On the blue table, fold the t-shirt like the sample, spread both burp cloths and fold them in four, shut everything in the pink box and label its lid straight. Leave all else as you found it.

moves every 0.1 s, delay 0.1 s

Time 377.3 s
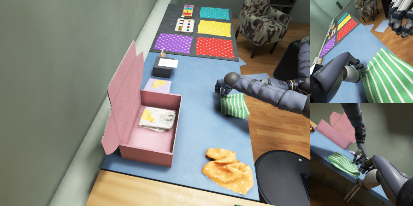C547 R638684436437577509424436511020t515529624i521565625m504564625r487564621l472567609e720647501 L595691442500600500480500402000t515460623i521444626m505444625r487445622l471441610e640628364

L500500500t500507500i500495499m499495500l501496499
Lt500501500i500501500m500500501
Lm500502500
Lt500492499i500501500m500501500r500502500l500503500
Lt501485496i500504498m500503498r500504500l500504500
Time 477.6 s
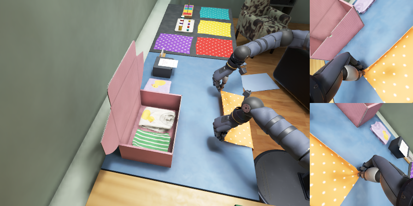C547 R589684447528596498404528505000t516549624i522557627m502549626r487547622l473549610e669631488 L574684372526596491591472468000t514455624i522450626m505453625r487453621l473451609e624625297

R472510506500500499500 L471509506499500499500e495500526
R472509506501500499500 L471509505499500499500e496499527
R472508506501500499500 L471508505
R472508506500500499500 L471508505500500499500
R474508506500500498500 L472508505499500498500
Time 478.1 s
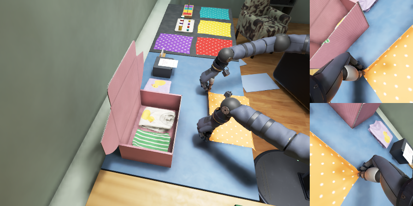C547 R573689450531595498405531505000t516549624i522557627m502549626r487547622l473549610e659631476 L559689376529595490590469469000t514455624i522450626m505453625r487453621l473451609e622626312

R480506504 L479506504
R486503503 L485503503
R489502503501501500500 L488501502500500500500
R490502502 L488501502
R490503502500500499500 L488502502499500500500
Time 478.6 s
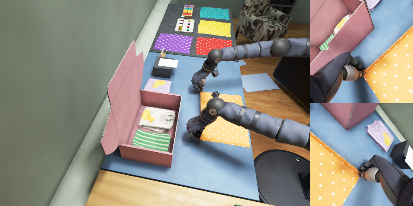C547 R564691452534594498406534505000t516549624i522557627m502549626r487547622l473549610e650629462 L550691377532594489589466469000t514455624i522450626m505453625r487453621l473451609e622626330

R492502502 L493503501e510493541
Le505496520
hold
hold
hold
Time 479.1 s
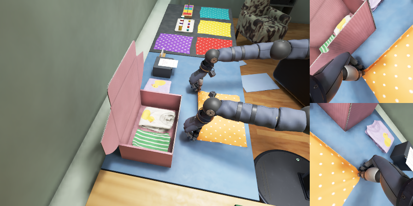C547 R562692452534594498406534505000t516549624i522557627m502549626r487547622l473549610e647627454 L547692378532594488589466469000t514455624i522450626m505453625r487453621l473451609e625624345

hold
hold
Rt504535480i497473488m503491494r500501500l499501500 Lt505466480i496522489m500510494r500499500l499499500
R499499501501500501500t502517491i498485494m502499497r500508501l499505500 L499499500t503482490i498508496m500500497r499492501l498493501e499501492
Rt499490500i499502498m501511500r500513501l498519501e501500503 L498499500501500501500t501506499i499492500m499490501r500487501l498486501e497502489
R499499501500500501500t499479500i499509498m501513500r500521501l500518500 Lt501518501i500485500m500481501r500485500l501482500
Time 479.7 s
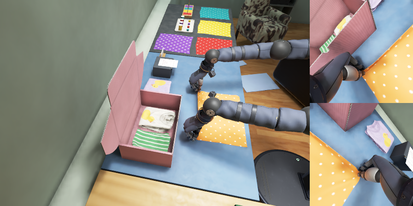C547 R562692452534594498406534505000t516549624i522558627m502550625r487549622l472550610e647628455 L547692378532594488589466469000t514455624i522449626m504452625r487451622l472449609e625624344

R498499500500500502500t499476500i499511498m501515500r500515500 L499500500501500501500t500522502i498485499m499480502
Rt499483500i500509499m501511500r500508499l501505499 L499500501t500516501i499489499m500487500r500491500l501493499
R499500500500500501500t500494500i500503500m501505500 L499499501500500501500t500505500i499496500m500497500
R499499500 L499499501501500502500l500499500
L499500499t500499500
